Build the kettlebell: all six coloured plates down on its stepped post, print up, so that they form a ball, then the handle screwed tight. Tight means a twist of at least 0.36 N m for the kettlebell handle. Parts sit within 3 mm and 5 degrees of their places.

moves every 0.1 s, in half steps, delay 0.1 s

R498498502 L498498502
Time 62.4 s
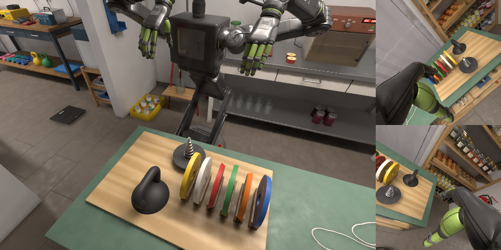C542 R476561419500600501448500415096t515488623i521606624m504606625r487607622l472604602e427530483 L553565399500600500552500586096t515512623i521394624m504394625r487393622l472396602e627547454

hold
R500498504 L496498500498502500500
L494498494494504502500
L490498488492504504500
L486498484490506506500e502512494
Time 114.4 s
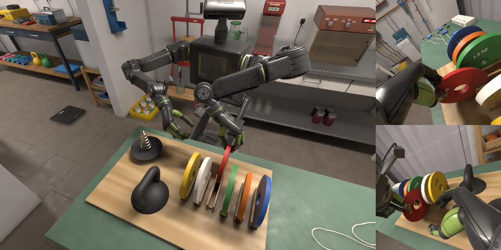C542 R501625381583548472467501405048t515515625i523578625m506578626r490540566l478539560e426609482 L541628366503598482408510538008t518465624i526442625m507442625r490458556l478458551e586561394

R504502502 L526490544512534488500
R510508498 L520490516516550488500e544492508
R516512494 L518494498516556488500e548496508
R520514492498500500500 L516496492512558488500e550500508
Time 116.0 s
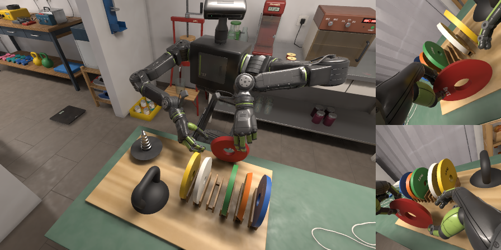C542 R516637374583547472468500405048t515515625i523578625m506578626r490540566l478539560e436620471 L551628362524595480534511593008t517464624i526442625m507441626r490458556l478458551e624573400

R504498502 L502496498498512496500e510516500
hold
hold
hold
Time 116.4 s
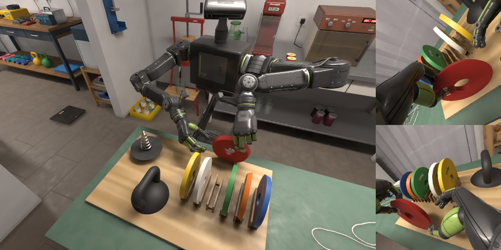C542 R516637374583547472468500405048t515515625i523578625m506578626r490540566l478539560e437621471 L551628361525594478539511591008t516464624i526442625m507441626r490458556l478458551e625575400

hold
hold
R498498504
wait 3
R512504504502500498500
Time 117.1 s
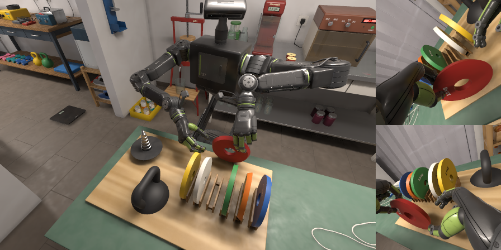C542 R516637374583547472468500405048t515515625i523578625m506578626r490540566l478539560e436621471 L551628361524594478539511591008t516464624i526442625m507441626r490458556l478458551e625575400

R526510504504502498500
R536516500
R540520496
R540520492
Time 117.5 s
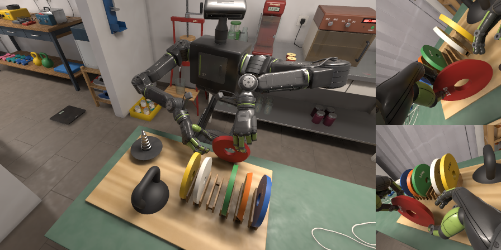C542 R522640374584547472467502406048t515515625i523578625m506578626r490540566l478539560e441625469 L551628361524594478539511591008t516464624i526442625m507441626r490458556l478458551e625575400

R538518490
R530514492500502500500 Li494520491m498518490
R522510494
R512504498 Lm500519489
